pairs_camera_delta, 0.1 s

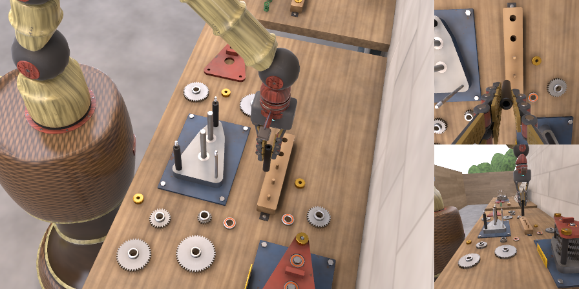R 124 15 1235, 1 59 81, 96 22 -17, 15. Camera 2018, 0 -59 -80

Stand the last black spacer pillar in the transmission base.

position x=-46 y=-25 z=-24 rotation rx=+0.1 ry=-0.3 rz=+0.2 grip=-15
